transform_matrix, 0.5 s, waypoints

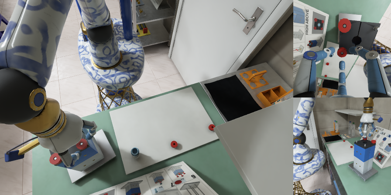R 514 -146 1097, 0 0 -100, -98 21 0, 43, tips 0 -30 146, 26 14 146, -26 15 146. Base. Camera 671 -16 1535, -46 19 -87, 33 94 3
matrix: -0.214 -0.977 0.001 0.514 -0.977 0.214 -0.004 -0.146 0.003 -0.002 -1.000 1.097; gripper: 0.043; thumb: 0.000 -0.030 0.146; index: 0.026 0.014 0.146; middle: -0.026 0.015 0.146
base: 0.000 0.000 0.000

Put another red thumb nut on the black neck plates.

matrix: 0.659 -0.752 0.003 0.522 -0.752 -0.659 -0.003 -0.181 0.004 0.000 -1.000 1.103; gripper: 0.040; thumb: 0.000 -0.028 0.146; index: 0.024 0.014 0.146; middle: -0.024 0.014 0.147
